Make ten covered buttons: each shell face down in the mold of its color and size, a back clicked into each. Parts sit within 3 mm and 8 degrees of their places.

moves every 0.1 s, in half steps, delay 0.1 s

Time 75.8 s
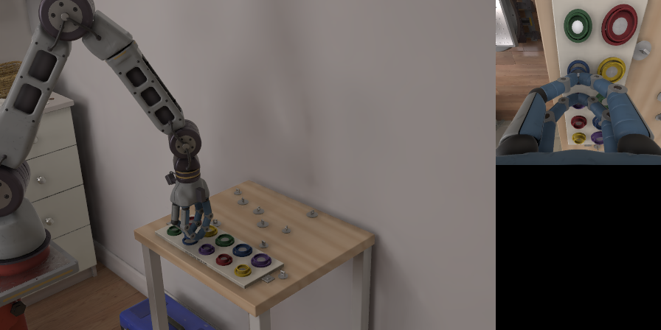C524 R459697588500600500572500569000t518494645i518507645m482504645r482495645e406556579

R498516501t500499500i500499500m500499500r500501500
Ri500501500m500501500r500499500
R501502502
Rt500500499i500500499m500500499r500500499
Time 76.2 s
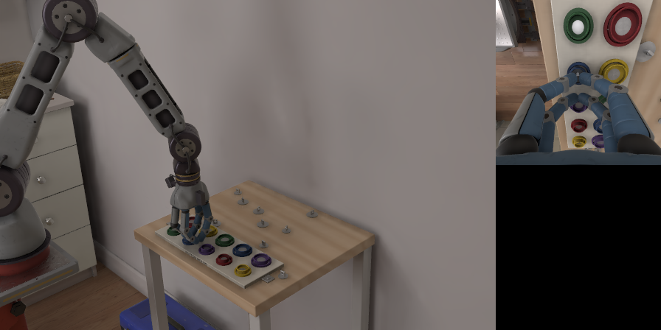C524 R459699589500600500572500569001t518492646i518509646m482506646r482493646e408557580

Ri500500499m500500499r500500499
Rt500495500i500505500m500504500r500496500
Rt500489501i500510501m500510501r500491501
Rt500486501i500513501m500511501r500490501
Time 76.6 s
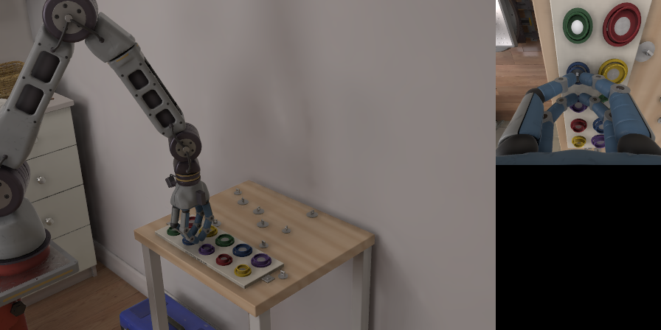C524 R459699589500600500572500569005t518489645i518511645m482508646r482490646e408557580

Rt500491501i500509501m500509501r500492501
Rt500498500i500503500m500505500
Rt500502500
R502498499t500501500i500499500m500498500r500502500
